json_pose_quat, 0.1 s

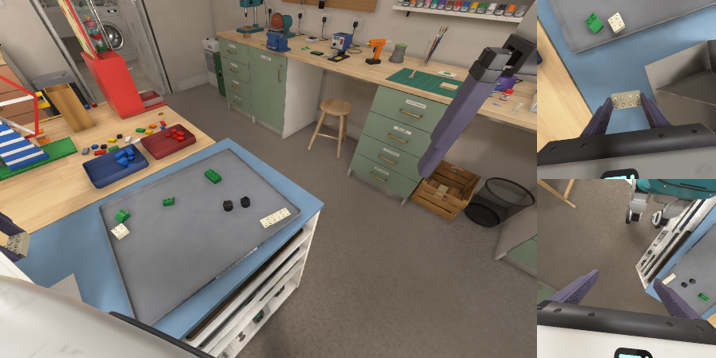R 410 -163 1188, 0 0 -100, 0 100 0, 128. L 172 670 907, 0 0 -100, -64 -77 0, 62. Base. Head 20 45. Camera 146 28 1370, 66 24 -71, 34 -94 0
{"right": {"position": [0.410, -0.163, 1.188], "rotation": [0.000, 0.000, 1.000, 0.000], "gripper": 0.128}, "left": {"position": [0.172, 0.670, 0.907], "rotation": [0.002, -0.940, 0.340, -0.001], "gripper": 0.062}, "base": [0.000, 0.000, 0.000], "head": [0.348, 0.787]}

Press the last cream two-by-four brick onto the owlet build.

{"left": {"position": [0.125, 0.698, 0.915], "rotation": [-0.001, -0.949, 0.316, 0.003], "gripper": 0.052}, "head": [0.345, 0.786]}
